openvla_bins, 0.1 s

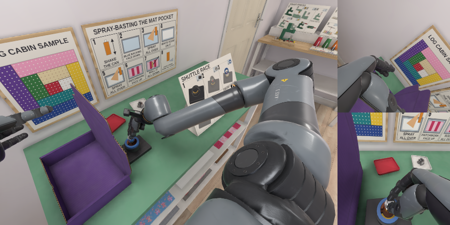R -153 91 649, -38 84 39, -28 -51 81, 0, tips 16 38 123, 24 55 124, 6 44 65, -13 42 58. L -328 12 368, 20 -37 91, 90 -29 -31, 96, tips 17 13 122, 29 -106 123, 6 -107 125, -18 -107 121. Base. Camera 603, 0 -75 -66

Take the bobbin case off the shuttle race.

126 119 127 128 128 128 0 128 128 128 128 128 128 128 128 128 128 128 128 128 128 128 128 128 128 255 128 128 128 128 128 128 128 128 128 128 128 128 128 128 128
